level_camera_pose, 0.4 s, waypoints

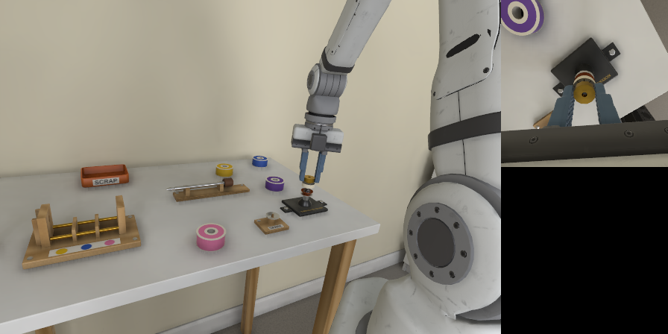R 168 239 636, 0 100 0, 100 0 -10, 25. Base. Camera 324, 3 34 94, 100 -9 0
R542560409500600500600500490025 B500500500

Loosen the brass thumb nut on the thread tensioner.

R542559409500600500599500490040
